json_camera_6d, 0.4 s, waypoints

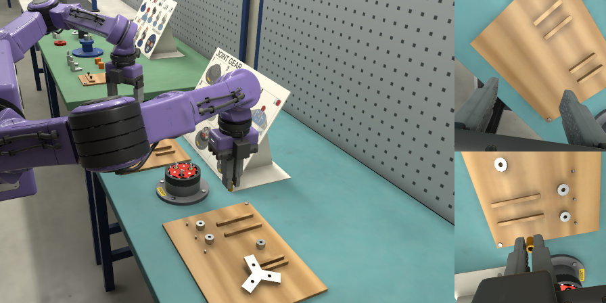R 8 64 941, -5 87 48, -90 18 -41, 10. L -295 -138 1248, -6 87 48, 92 23 -32, 76. Base. Camera 1490, 6 -87 -48
{"right": {"position": [0.008, 0.064, 0.941], "rotation": [0.443, 0.451, -0.774, -0.895, 0.176, -0.410], "gripper": 0.010}, "left": {"position": [-0.295, -0.138, 1.248], "rotation": [0.389, -0.426, 0.817, 0.919, 0.235, -0.316], "gripper": 0.076}, "base": [0.000, 0.000, 0.000]}

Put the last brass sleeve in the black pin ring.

{"right": {"position": [-0.103, 0.007, 1.040], "rotation": [0.444, 0.457, -0.771, -0.895, 0.175, -0.411], "gripper": 0.007}, "left": {"position": [-0.295, -0.138, 1.248], "rotation": [0.389, -0.426, 0.817, 0.919, 0.234, -0.316], "gripper": 0.076}, "base": [0.000, 0.000, 0.000]}
